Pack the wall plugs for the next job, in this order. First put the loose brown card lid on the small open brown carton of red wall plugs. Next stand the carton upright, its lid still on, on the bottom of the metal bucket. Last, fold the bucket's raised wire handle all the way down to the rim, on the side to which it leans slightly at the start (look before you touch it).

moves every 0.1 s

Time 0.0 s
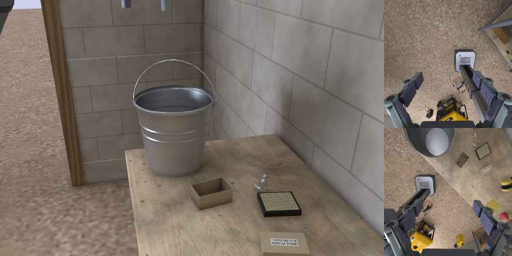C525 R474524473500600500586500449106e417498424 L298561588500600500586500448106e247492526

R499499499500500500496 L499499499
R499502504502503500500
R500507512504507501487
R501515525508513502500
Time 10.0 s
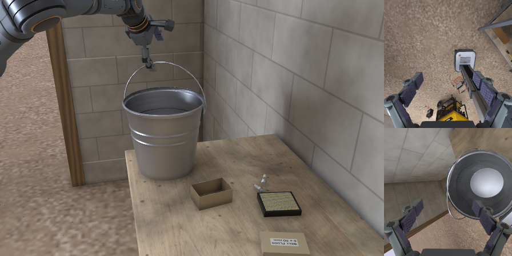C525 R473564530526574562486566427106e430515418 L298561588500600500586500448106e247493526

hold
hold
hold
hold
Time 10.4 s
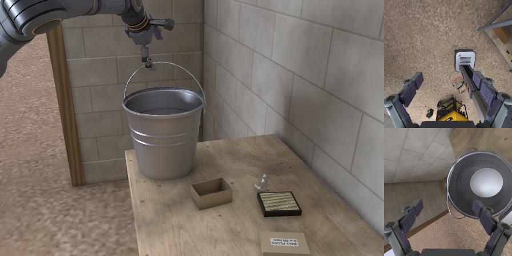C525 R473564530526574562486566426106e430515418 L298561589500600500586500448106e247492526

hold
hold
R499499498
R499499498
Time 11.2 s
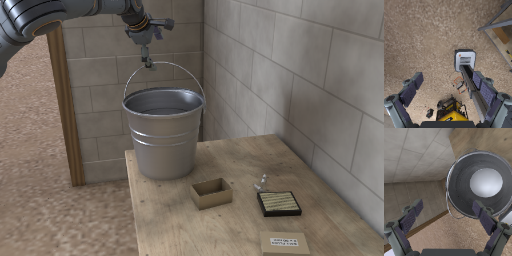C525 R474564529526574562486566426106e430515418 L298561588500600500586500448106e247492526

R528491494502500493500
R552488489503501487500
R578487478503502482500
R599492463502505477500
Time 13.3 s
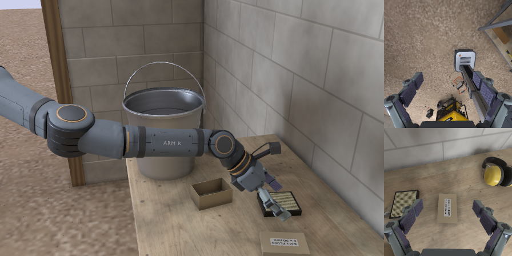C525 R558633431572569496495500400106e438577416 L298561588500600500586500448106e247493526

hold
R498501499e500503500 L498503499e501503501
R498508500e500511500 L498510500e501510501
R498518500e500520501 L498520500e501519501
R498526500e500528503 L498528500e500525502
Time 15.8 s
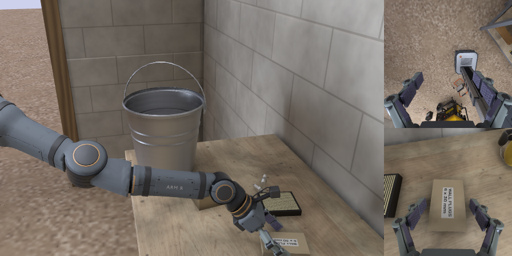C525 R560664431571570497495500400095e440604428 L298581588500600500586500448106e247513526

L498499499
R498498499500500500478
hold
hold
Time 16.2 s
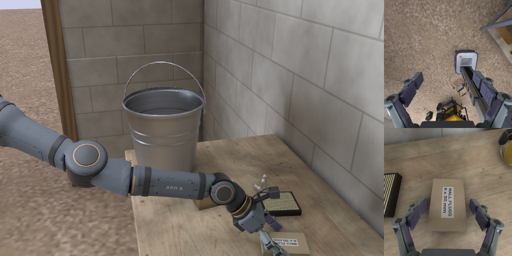C525 R560664431571570496495500400094e440604429 L298581588500600500586500448106e247513526

hold
hold
hold
hold
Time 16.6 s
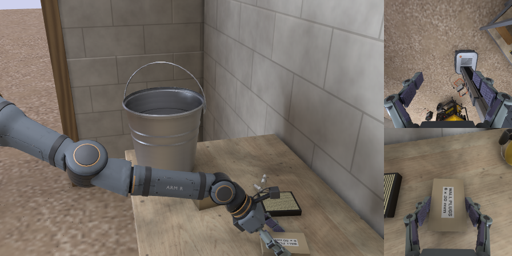C525 R560664431571570496495500400076e440604429 L298581588500600500586500448106e247513526

hold
hold
hold
R498498500
R498498501
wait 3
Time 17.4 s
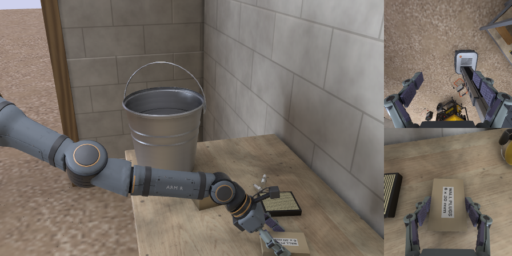C525 R560664431571570496495500400076e440604429 L298581588500600500586500448106e247513526

hold
R498494499e500497499 L498496500e501496501
R498487499e500490499 L498489500e501489501
R498478499e500482499 L498480499e502481500
R498471500e499477497 L498473499e503475499
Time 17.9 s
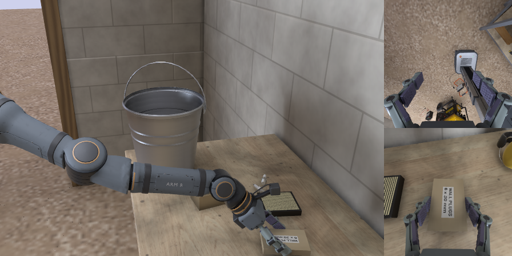C525 R560661431572570496495500400076e440601428 L298577588500600500586500448106e247510525

R498469500e499475496 L498470499e504473498
R498471500e499476497 L498472500e503474499
R498475499e500477500 L498476500e502476501
R498476500e500478501 L498478500e501477501
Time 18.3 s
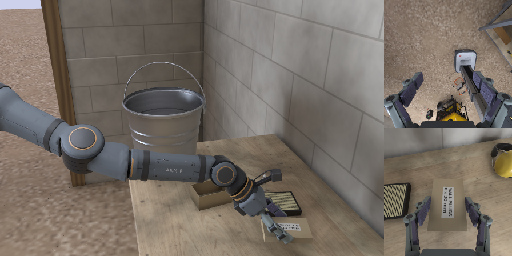C525 R560651431571570496495500400076e440592427 L298567588500600500586500448106e248501525

R498476500e500478501 L498478500e501477501
R498476500e500478501 L498477499e501476501
R498475499e500477501 L498477499e501476501
R498475499e500477501 L498477499e501475501
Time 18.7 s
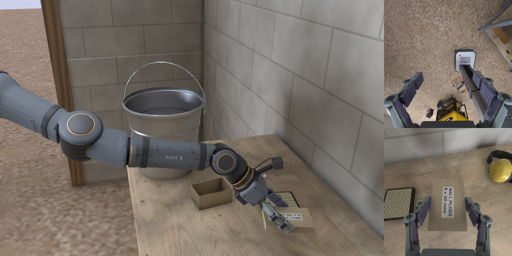C525 R560642431571570496495500400076e440584427 L298559588500600500586500448106e247492525

R498475499e500477501 L498477499e501475501
R498479500e500478504 L498480499e500476502
R498485500e501483507 L498486500e499481503
L498494500
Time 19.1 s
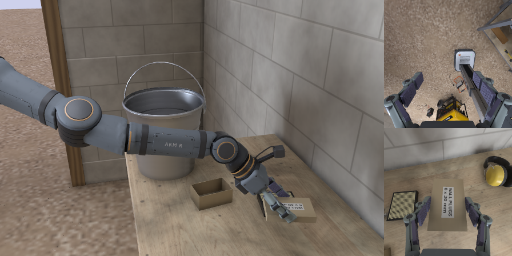C525 R560635431571570496495500400076e440576428 L298552588500600500586500448106e247484525

hold
hold
hold
hold
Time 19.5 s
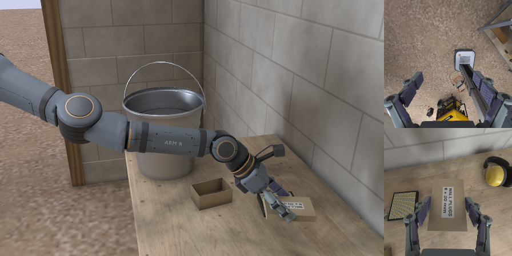C525 R560635431571570496495500400076e440575428 L298552588500600500586500448106e247484526

hold
R493498506500499499500
R487500513499497500500
R478502524499494500500
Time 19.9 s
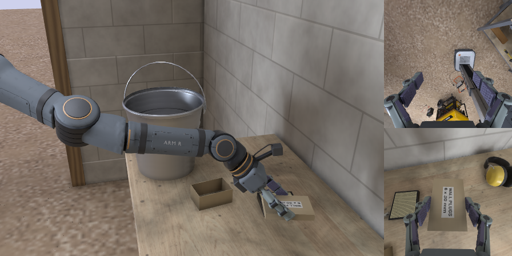C525 R558635433572569497496499400076e439576425 L298552588500600500586500448106e247484526

R470504532499491501500
R462505541499489502500 L498499499
R457507546499488503500
R455508549499487503500
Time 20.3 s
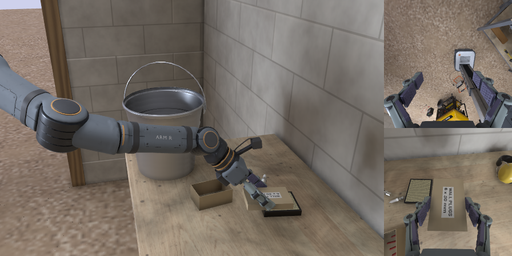C525 R547637446571570503507497400076e435572413 L298552588500600500586500448106e247484526

R455508550498487503500
R455508550498487503500
R455507550498487503500
R455507549499487502500
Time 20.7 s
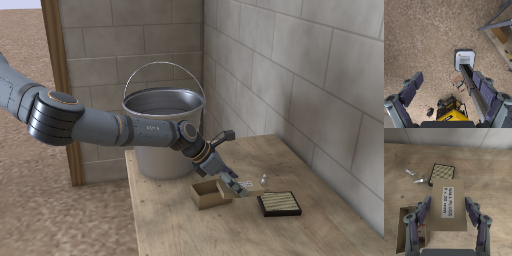C525 R531641464568573512523495403076e435567409 L298552588500600500586500448106e247484526

R456506547499487502500
R460506543499488502500
R466507537499490502500
R478511525499493501500
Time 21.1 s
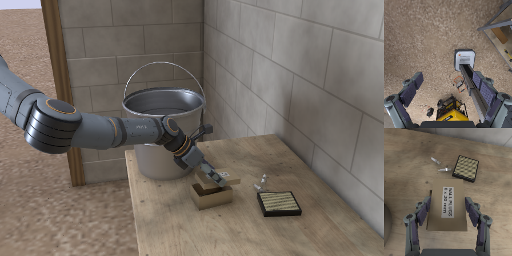C525 R517644480563575520537494407076e433572409 L298552588500600500586500448106e247484525

R488513514
R495511505
hold
hold
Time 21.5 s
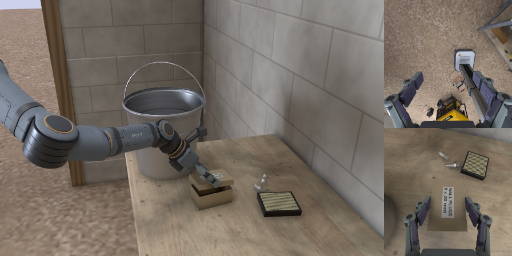C525 R514648484563575522540494408076e430580411 L298552588500600500586500448106e247484526

hold
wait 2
R499498499
R500498498
hold
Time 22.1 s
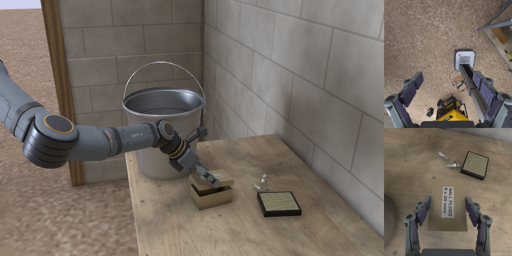C525 R514648483563575522540494408076e430580410 L298552588500600500586500448106e247484526

hold
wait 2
R499500499
R499502498
R500503497500501499500
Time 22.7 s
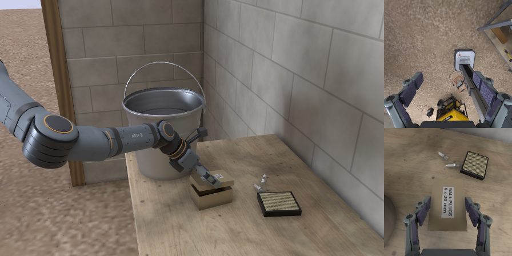C525 R515649483563575522540494408076e430580411 L298552588500600500586500448106e247484526

R500503497
R499504498
R498504498
R498503498
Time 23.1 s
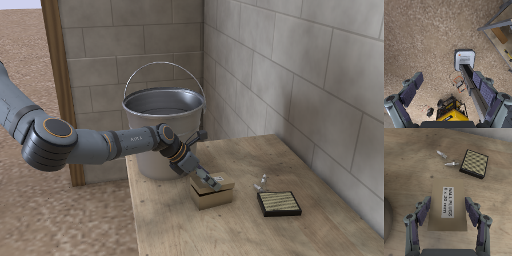C525 R515650482563574522539494408076e429582411 L298552588500600500586500448106e247484526

R498502497502500499500
R498502497503500499500
R498503497505500498500
R498503498505500497500
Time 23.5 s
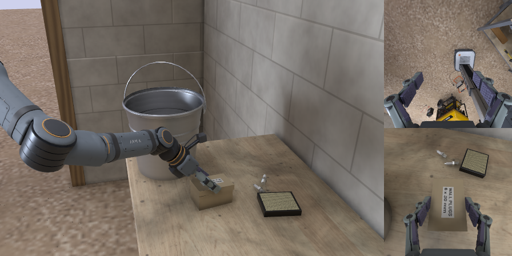C525 R515652482564573524539496408076e428582410 L298552588500600500586500448106e247484526

R498504499505500497500
R498504499504500498500
R498504500
R498505500
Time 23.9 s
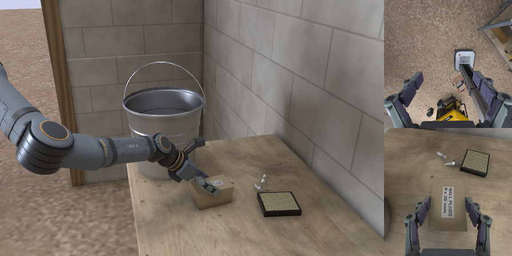C525 R514654481566570528539500408076e427583409 L298552588500600500586500448106e247484526

R499505500
R499505499
R499504499
hold
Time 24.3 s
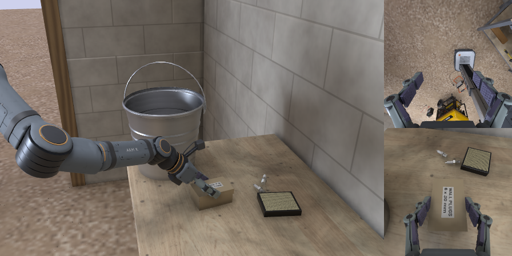C525 R514656482566570528539500408076e426585410 L298552588500600500586500448106e247484526

hold
R499499499
hold
hold
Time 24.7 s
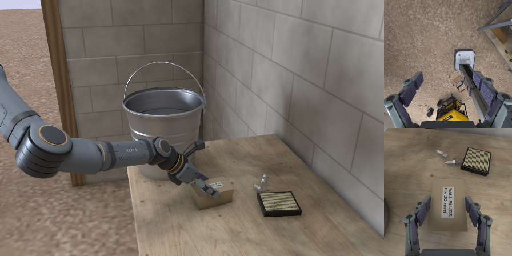C525 R514656482566569528539500408076e426585410 L298552588500600500586500448106e247484526

hold
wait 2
R499499499500500500523
hold
hold
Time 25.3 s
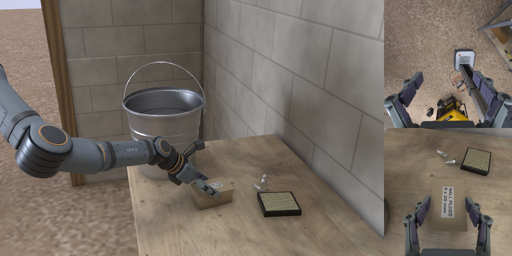C525 R514656481566570528539500408080e426585410 L298552588500600500586500448106e247484526

hold
hold
hold
R499499499498500503500
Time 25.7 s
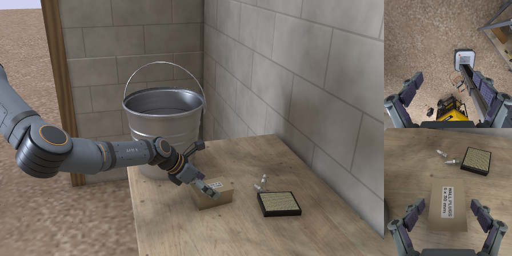C525 R514656481566570528539500408100e426585410 L298552588500600500586500448106e247484526

R500502499496501508500
R501505499493501515500
R501507500491501521500
R501507501490500524500
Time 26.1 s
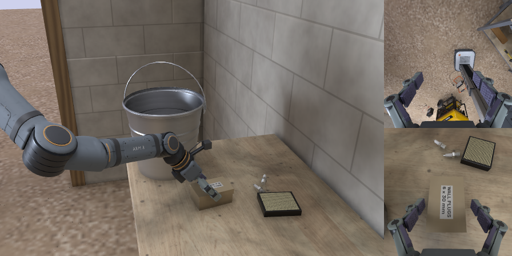C525 R515658481555581521538499407100e428588415 L298552588500600500586500448106e247484526

R500508501490500526500
R500508500490500526500
R500509500490500526500
R499511501491500522494
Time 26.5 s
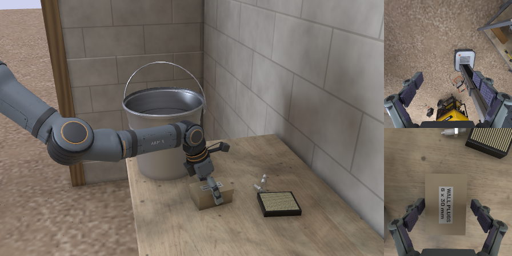C525 R516661481526596511538500408100e432591435 L298552588500600500586500448106e247484525

R497514501493500515500
R496514500496500507471
hold
hold
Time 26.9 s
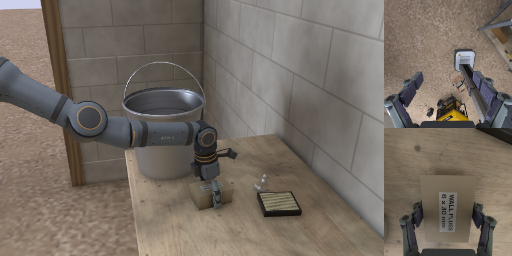C525 R516666482512599505538500408079e435587450 L298552589500600500586500448106e247484525

hold
R499502499
hold
hold
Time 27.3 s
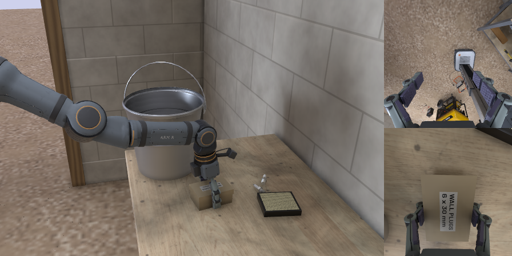C525 R515666482512599505538500408074e435587451 L298552588500600500586500448106e247484526

hold
hold
R500500499 L500497499
R500494499e500492502 L500491499e502491501
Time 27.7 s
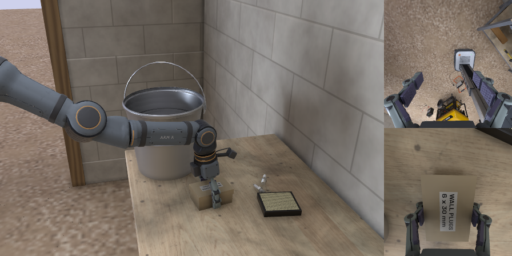C525 R515666482512599505538500408074e435587451 L298551588500600500586500448106e247484525

R500484499e500483502 L500482499e501483501
R499474499e500476500 L499474499e502475500
R498468498e500475498 L497470499e503473500
R497467498e500475498 L497470499e504473500
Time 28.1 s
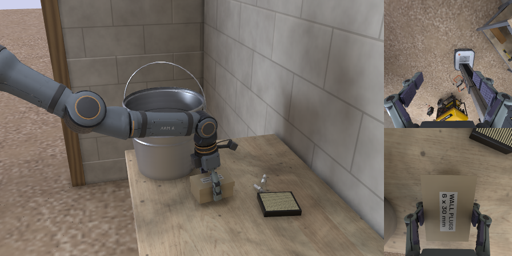C525 R516657482512599505538500408074e435581450 L298542588500600500586500448106e247476525

R498472498e500474501 L497474499e502474501
R499480499e501475507 L498482499e500477504
R499491500
hold
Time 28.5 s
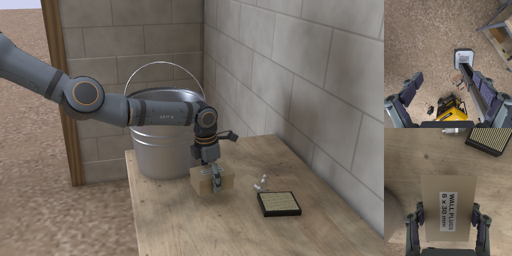C525 R516651482512599505538500408074e435572451 L298536588500600500586500448106e247468525

hold
hold
hold
R497488499500501500500
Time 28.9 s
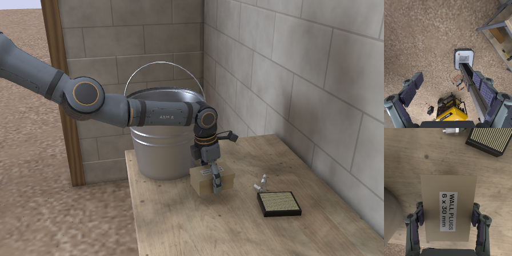C525 R516651482512599505538500408074e435572451 L298536588500600500586500448106e247469525

R496478499500501501500
R494463499499502502500
R492452499499503503500
R489443499499505503500
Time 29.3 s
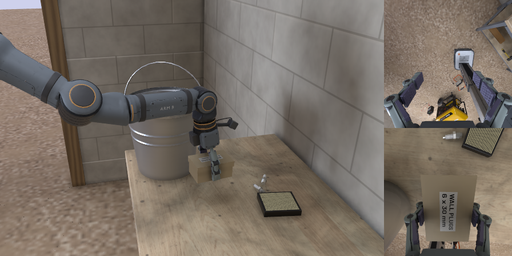C525 R514638482511599504535500406074e435572444 L298536588500600500586500448106e247469525

R487438499500505503500
R484436500500506502500
R483436502500507502500
R480438505500509502500
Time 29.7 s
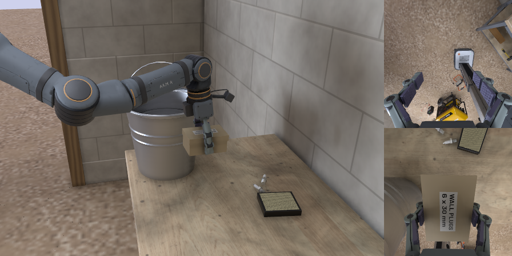C525 R509616483510599503528500404074e438567434 L298536588500600500586500448106e247468525

R477439509501511502500
R472444516502514501500
R467450523503517500500
R462461531505520498500
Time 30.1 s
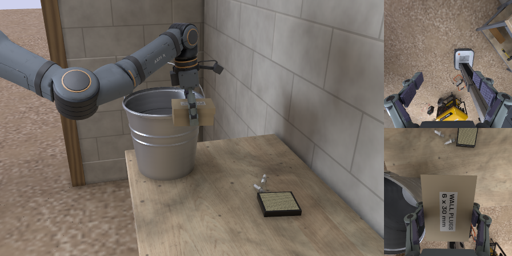C525 R499597489510599503510502401074e440562430 L298536588500600500586500448106e247468525

R459471538507523497500
R457482543510525497500
R457489546512527497500
R459494545514526497500
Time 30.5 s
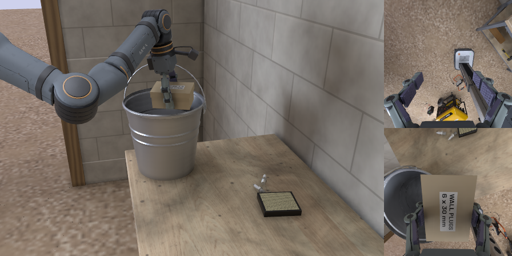C525 R485591504517598510479513403074e438565433 L298536588500600500586500448106e247468525

R463497542515524497500
R470499533513519497500
R478499523510514498500
R488499512
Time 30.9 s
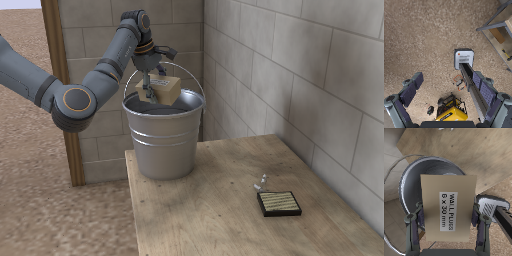C525 R475591516524595519459528413074e434574438 L298537589500600500586500448106e247468525

R495499504503503500500
hold
hold
hold
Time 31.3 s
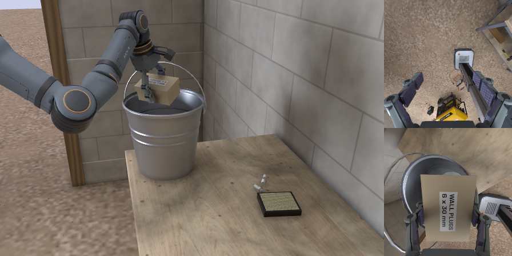C525 R474591517524595520458529414074e434574438 L298536588500600500586500448106e247469525

hold
hold
R499504502499498500500
R500511504499495500500
R502519508498491500500
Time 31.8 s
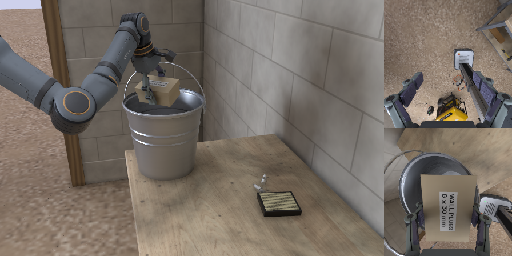C525 R475593518523595520461528412074e433576440 L298536588500600500586500448106e247469525

R504526511498490500500
R505532513
R505537513499498500500
R505540512498501501500
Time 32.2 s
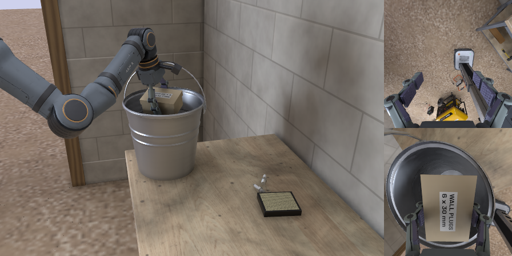C525 R477605523521596520467526409074e428581445 L298536588500600500586500448106e247468525

R505541510498502501500
R505542509498503501500
R505542508498503501500
R505542508498503502500
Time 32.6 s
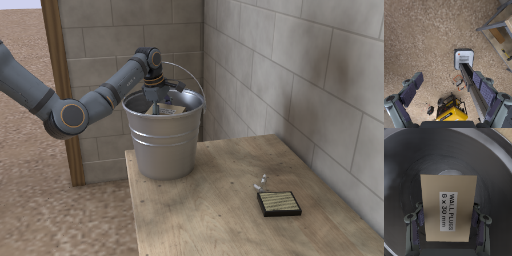C525 R479621527519597516464522409074e423586452 L298536588500600500586500448106e247469525

R505542508497503502500
R505542508496504502500
R504541508495504503500
R503537509494504503500
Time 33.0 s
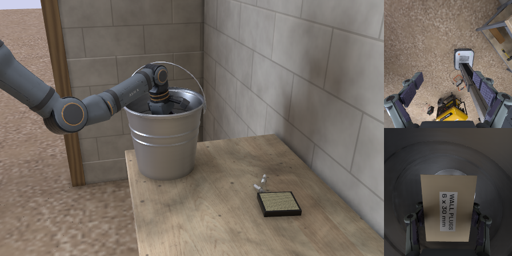C525 R481637530515598510459515410074e419588461 L298536588500600500586500448106e247469525

R502532508494503503500
R501527507494503502500
R501523506494503502500
R500521505494503502500
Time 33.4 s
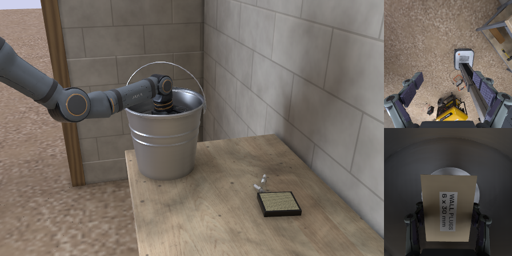C525 R482647533512599501455507411074e419585472 L298537588500600500586500448106e247469525

R499520503495503502500
R498521502495502502500
R497521500496502501500
R497521500497502500500
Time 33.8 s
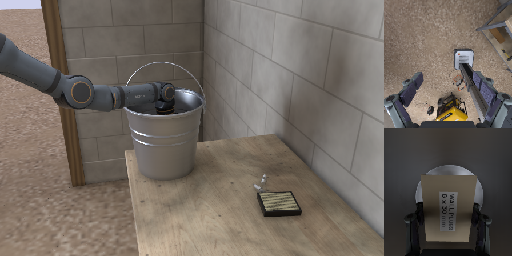C525 R481655534509599495453500412074e419578481 L298537589500600500586500448106e246469525

R497519499498502500500
R497516499499501499500
R498512499
R498511498500501498500e505476517
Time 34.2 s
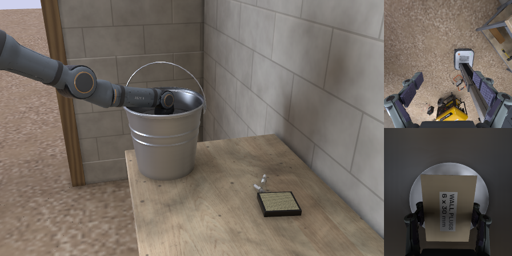C525 R481662534510599493452499412074e420573486 L298537588500600500586500448106e246469525

R498508498501501499515e507470518
R497504498
hold
hold
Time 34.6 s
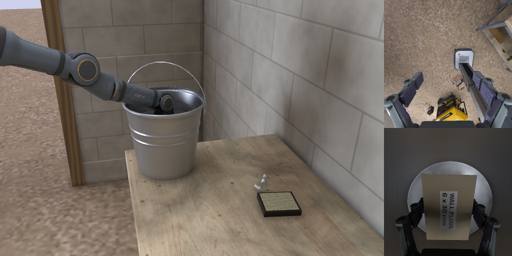C525 R481664534511599494451500413090e422565491 L298537589500600500586500448106e246469525

hold
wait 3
R498499497
hold
hold
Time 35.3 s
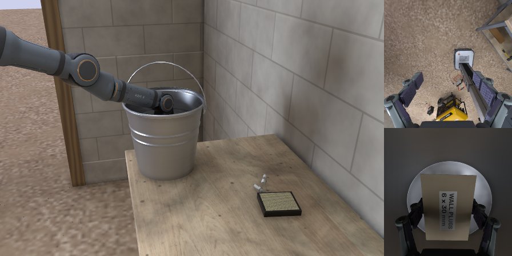C525 R481664534511599494451500413090e422565490 L298537589500600500586500448106e247469525

R498498498500500499500
Re498503499
hold
R498497498
